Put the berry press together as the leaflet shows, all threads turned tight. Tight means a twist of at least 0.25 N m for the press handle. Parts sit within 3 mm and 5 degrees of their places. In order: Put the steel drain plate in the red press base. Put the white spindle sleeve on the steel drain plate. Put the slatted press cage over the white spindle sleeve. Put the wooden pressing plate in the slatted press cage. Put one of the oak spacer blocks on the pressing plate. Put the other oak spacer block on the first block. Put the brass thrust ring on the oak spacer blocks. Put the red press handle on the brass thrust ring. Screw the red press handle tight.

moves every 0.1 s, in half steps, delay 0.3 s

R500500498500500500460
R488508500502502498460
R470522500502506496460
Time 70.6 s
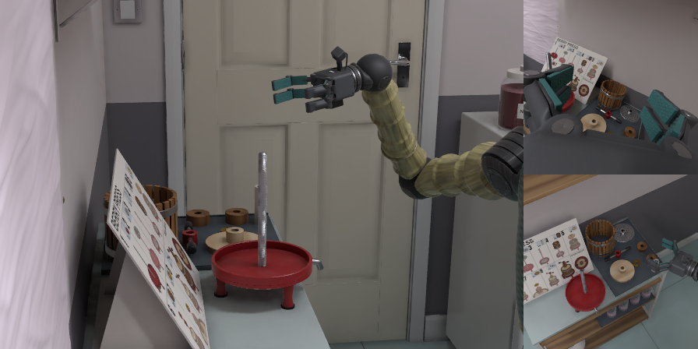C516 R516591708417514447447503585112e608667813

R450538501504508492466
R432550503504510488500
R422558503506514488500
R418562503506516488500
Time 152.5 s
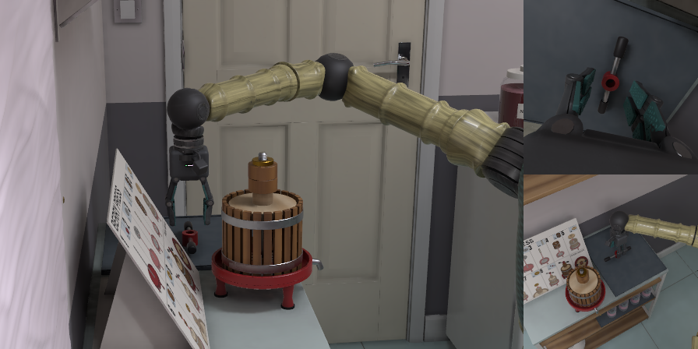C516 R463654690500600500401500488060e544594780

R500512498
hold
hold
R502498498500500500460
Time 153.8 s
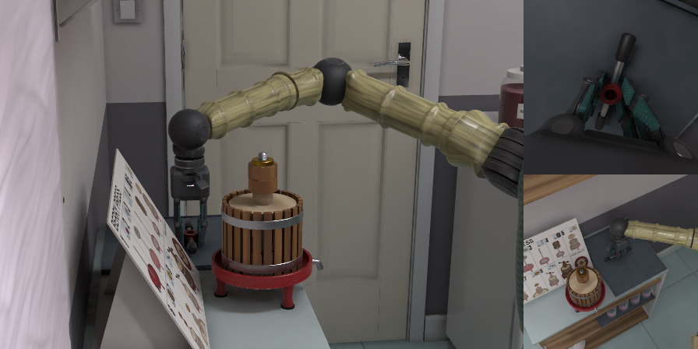C516 R463662690500600500401500487031e544596780

R500474500
R502448496
R510422484
R521410468
R527404458
R531404451
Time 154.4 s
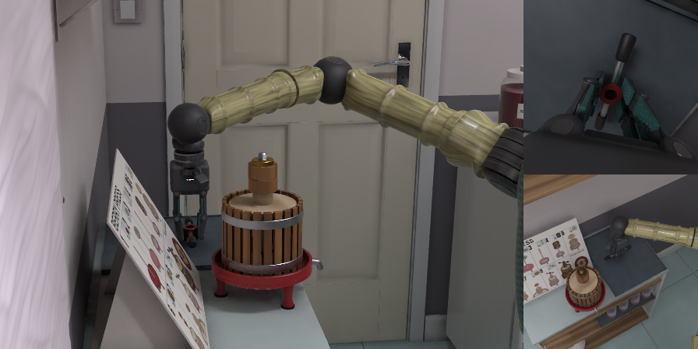C516 R464655690500600499401500487031e544593779

R531404449
R533406447e494460472
R533406447e494460470
R533408447e493458468
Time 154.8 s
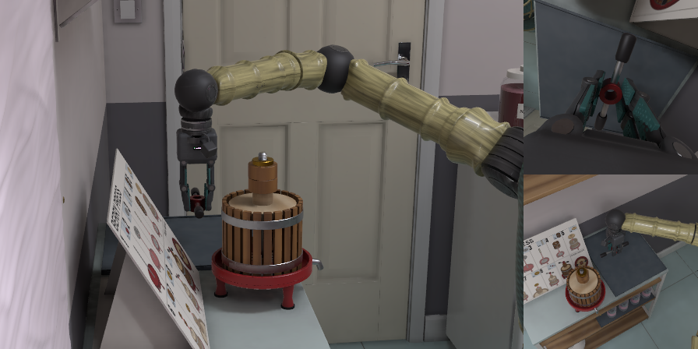C516 R470635681500600500401500487031e544584775

R533408447
R533408447
R535410445
R537414441
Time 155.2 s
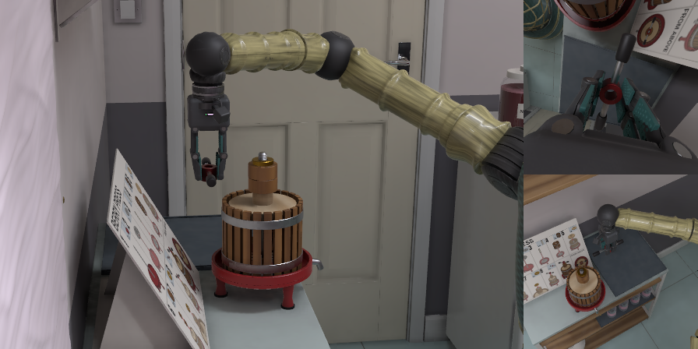C516 R477615670500600500401500487031e543575768

R543426431
R549442423
R551464423
R547480429
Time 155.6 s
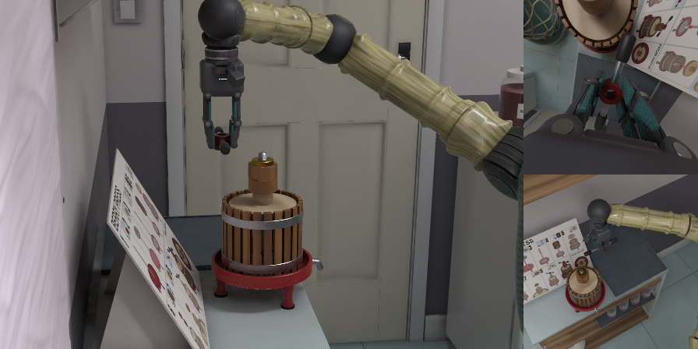C516 R484596658500600500401500487031e542563759

R533492447
R521498468
R512502484
hold
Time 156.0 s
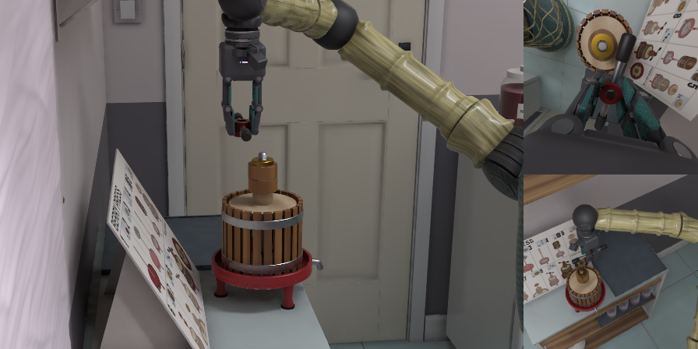C516 R495590642500600501401500487031e541556750

hold
hold
hold
hold
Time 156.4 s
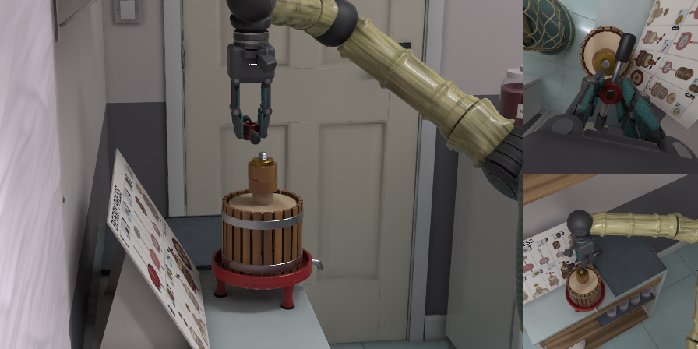C516 R496590639500600500401500487031e541555749

R518500480
R531502463
R531508463
R522512476
R510514490
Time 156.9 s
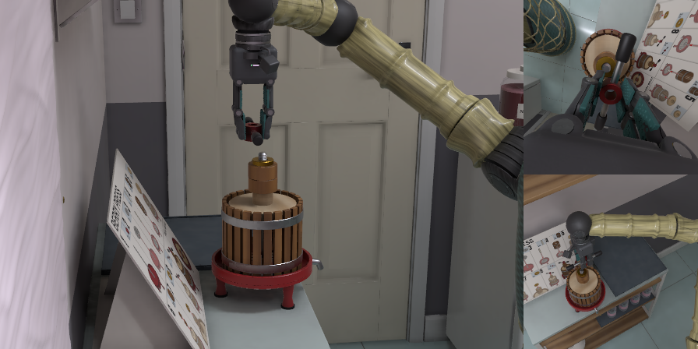C516 R500591635500600500401500487031e541554747

R504514496
R502512498
R500512500
hold
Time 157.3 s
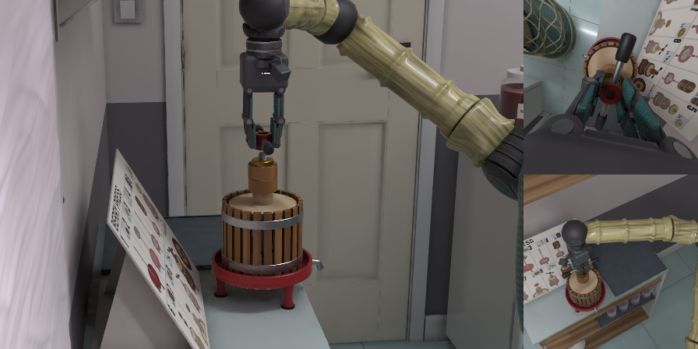C516 R502594632500600500401500487031e540554745

hold
R500502498500544500500
R502500498498588500500e514480498
R502500498498604500500
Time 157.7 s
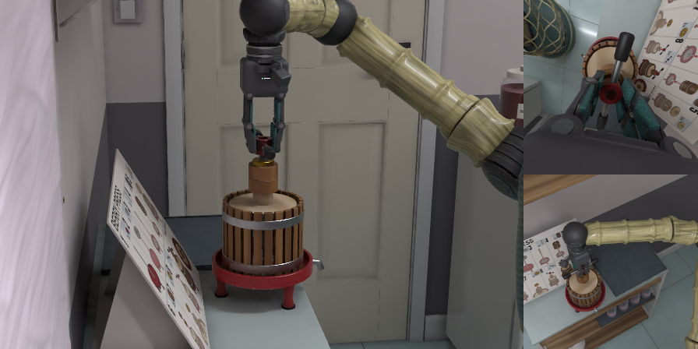C516 R502595632500600500401500487031e540554746

R502500498498604498500
R502500498500604498500
R502498498500604498500
R502498498500604500500
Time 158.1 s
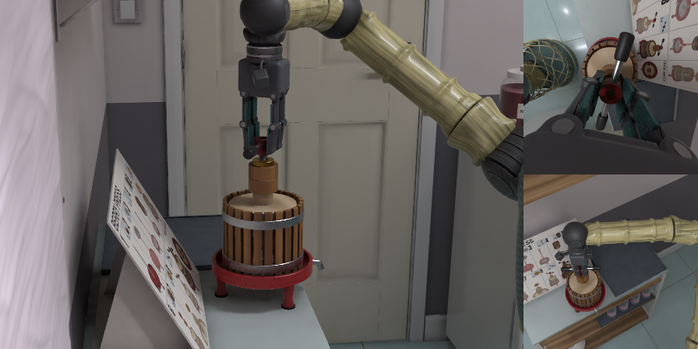C516 R502595632499600500417500555030e544549745

R502498498498604500500
R502498500498604500500
R502498500500604500500
R502498500500604500500
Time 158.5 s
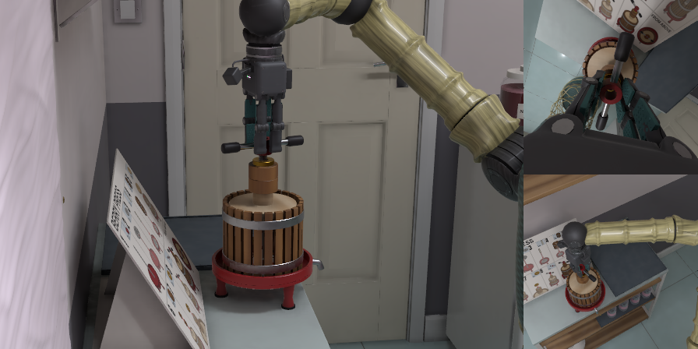C516 R502595632500600500480500598030e550540743

R502498498500604500500
R502498500500604500500
R502498500500604500500
R502498500500604500500e542458471
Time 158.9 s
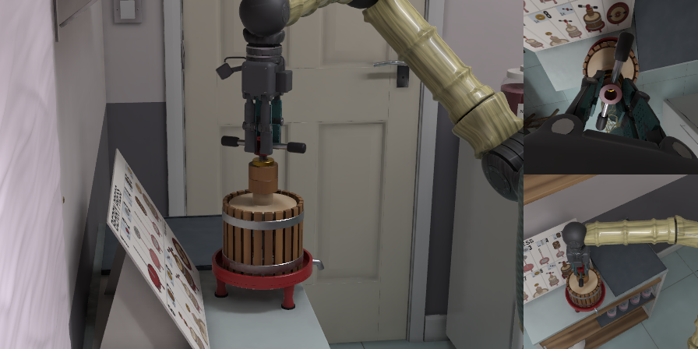C516 R502596632500600500555500583030e558531739

R502498500500596500500
R500496500500560500500
R500496500500522500500
hold
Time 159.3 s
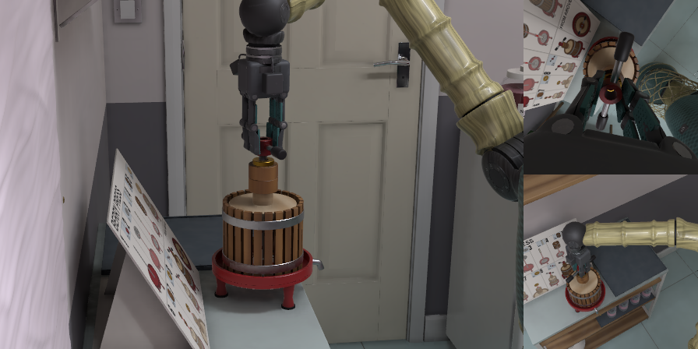C516 R502596632500600500598500522030e567521732

hold
R500498500500498500519
hold
R500498500500500500500
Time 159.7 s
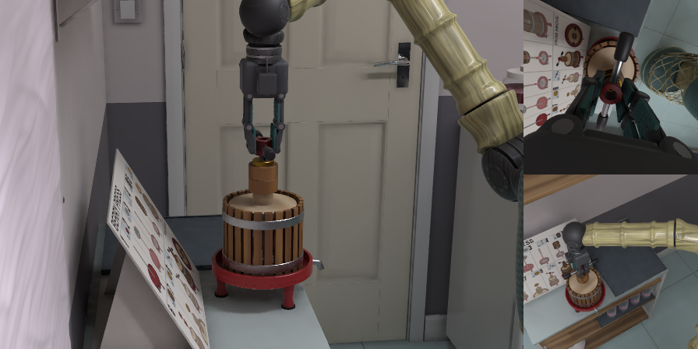C516 R502596632500600500599500512030e568520731

hold
hold
hold
hold
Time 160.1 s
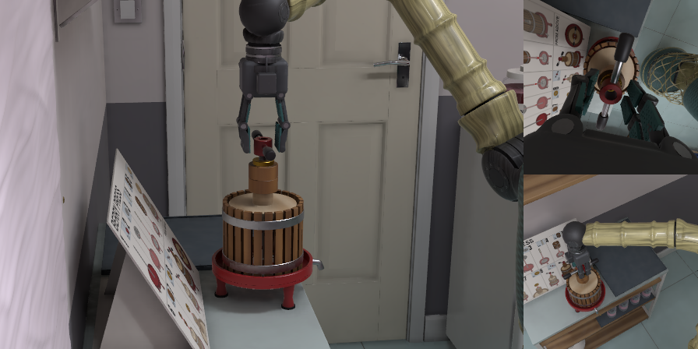C516 R502596632500600500599500513050e568520731

hold
R502500500
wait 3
R500478498e492508510
R498456498500500502460e482518520
R484456500496500508460e478524528
R468472501492500516460e481528532
R450488503488500524466e489524532
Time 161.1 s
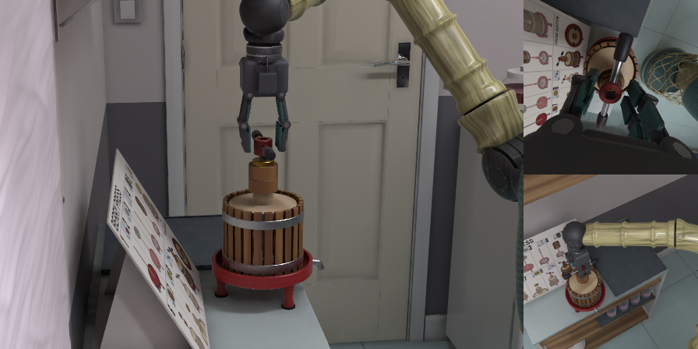C516 R502592632500600500599500513050e567522734

R440498505486500528500
R446506511486500528500
R458516519488500526500
R483528534494500516500
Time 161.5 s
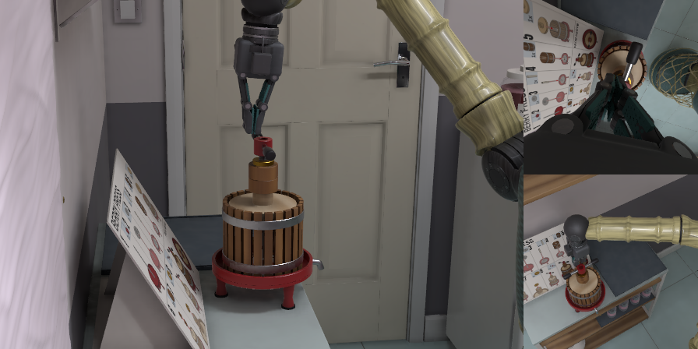C516 R494587633486599494598514512000e564527740

R503538546
R511540550
R515538552500498500500
R525524548502492500500
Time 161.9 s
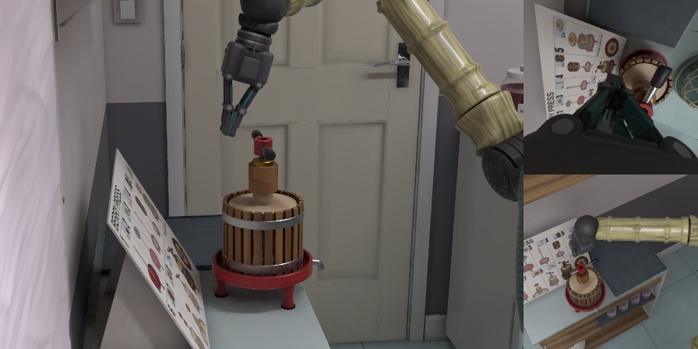C516 R487592639472595488595529511000e566530749

R539508541504486502500e505542562
R564498527506480504500e489566570
R586500513508474502500e475580566
R594502491510472502500e465572541
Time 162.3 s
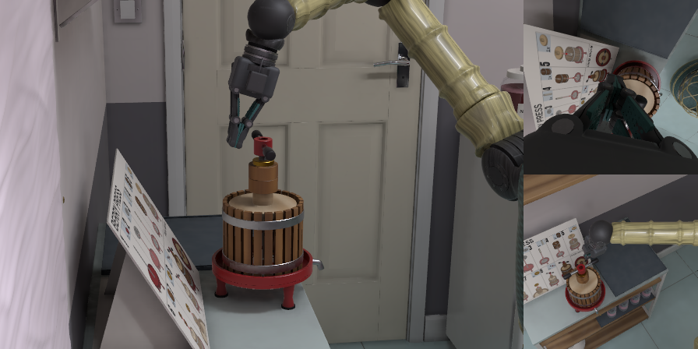C516 R491598649472595487594530515000e569537762

R589500467510470504500e456556511
R573500437510468504500e454520473
R555500417510468502500e463480441
R542502405510466502500e473456422
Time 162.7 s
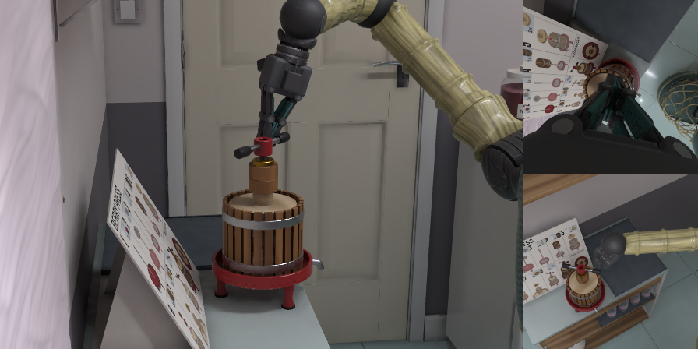C516 R509598650471595487589531534000e562552772

R532500403510466504500e475454416
R509498406508470504500
R481502410508472504500
R447502425508472504500
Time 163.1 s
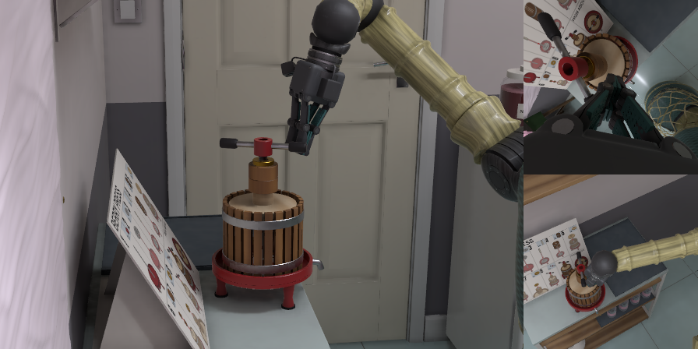C516 R520598633472595488577530557000e555545757

R423500445508470504500
R410500473506470504500
R404502500506470504500
R410500527508468506500e474540514
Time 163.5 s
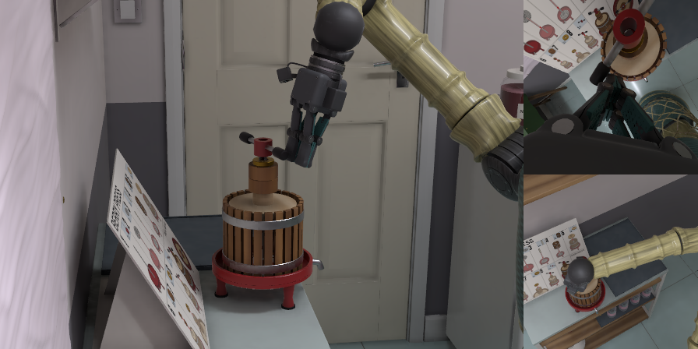C516 R514598616472595488562527574000e548541740

R419500549510468506500
R423500565508468506500
R431500571508468506500
R459502581510470506500
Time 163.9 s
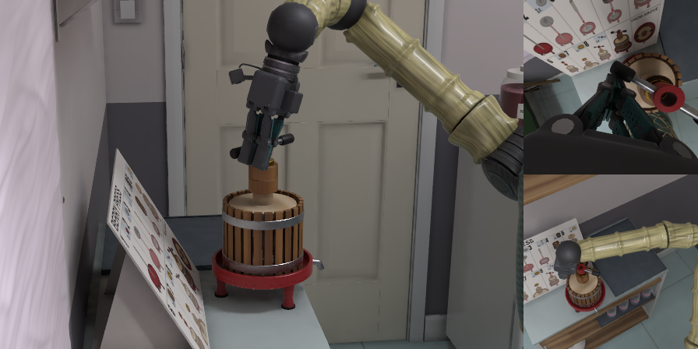C516 R494599617473595488542523588000e543549742

R491502586510472506500
R527500586508472506500
R553498577508472504500
R573498555510472504500
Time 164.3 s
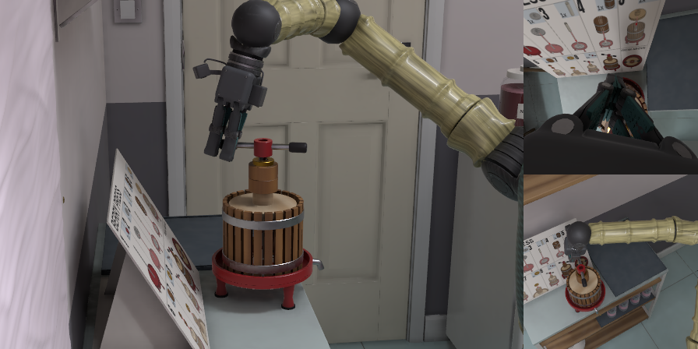C516 R483599634472595487519518596000e544557755

R589498533510470504500e525524550
R598498508510468504500
R600500492510466504500
R598500478510468504500
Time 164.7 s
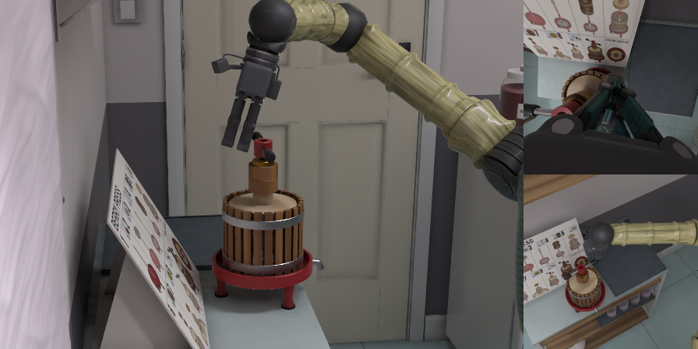C516 R494599648471595487497513599000e551563770

R591500465510472502500
R567500439510472502500
R539500413510470502500
R510500402510470502500e465456413
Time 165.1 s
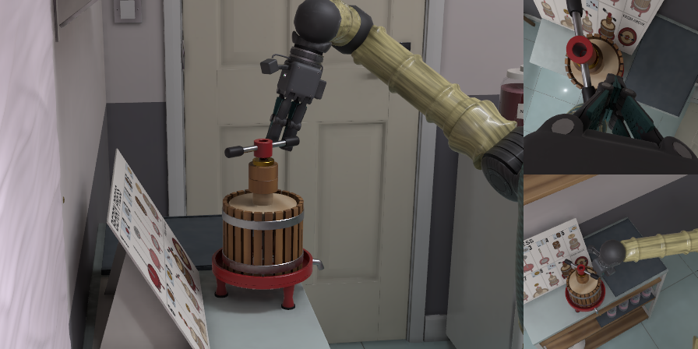C516 R515599647471595487473505596000e553561771

R484500404508470502500
R455500419506470504500e473472422
R431502435508470504500e477480434
R417500447508468506500
